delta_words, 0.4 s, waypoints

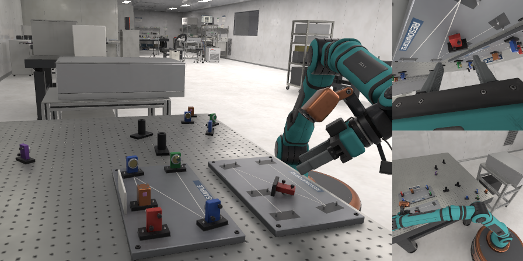R 242 261 716, -73 63 26, -34 -1 -94, 60. Base. Camera 354, 1 26 96, 100 -3 0

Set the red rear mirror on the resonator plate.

R left 23 down 40 away 4 tipaway 1 tipleft 2
